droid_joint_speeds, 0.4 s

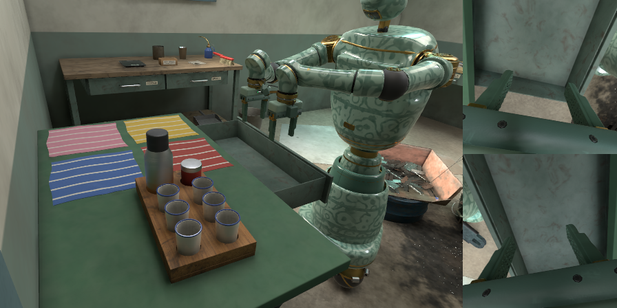R joints 77 17 -53 77 116 -143 12, 583 -123 896, -2 2 -100, 100 1 -2, 74. L joints 99 13 -90 69 122 -108 1, 586 61 894, -1 0 -100, -100 -2 1, 76. Torso joints 250. Base. Camera 1229 803 1297, -46 -76 -45, -87 49 6

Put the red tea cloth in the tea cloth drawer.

[0.02, -0.03, 0.01, -0.06, -0.02, 0.01, -0.04, 0.30, 0.00, 0.00, 0.00, -0.01, 0.00, 0.00, -0.01, 0.31, 0.000, 0.000, 0.000, 0.000]
